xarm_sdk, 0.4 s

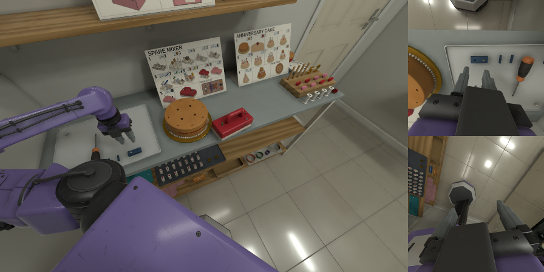R 340 -319 375, 0 0 -100, 0 -100 0, 94. L 236 482 117, 0 -1 -100, -70 72 -1, 33. Base. Head 31 55. Camera 111 37 623, 49 29 -82, 52 -86 0
right.set_servo_cartesian([340.3, -319.4, 375.3, -179.9, 0.0, 0.0])
right.set_gripper_position(850)
left.set_servo_cartesian([236.0, 482.0, 117.1, -179.5, -0.1, -135.8])
left.set_gripper_position(295)
base.move(0.0, 0.0, 0.0)
head.move(31.0, 55.1)

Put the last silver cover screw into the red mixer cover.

right.set_servo_cartesian([341.2, -319.2, 375.1, -180.0, 0.0, 0.0])
left.set_servo_cartesian([216.9, 499.3, 53.5, -180.0, 0.0, -128.8])
base.move(0.1, 0.0, 0.0)
head.move(30.9, 55.1)
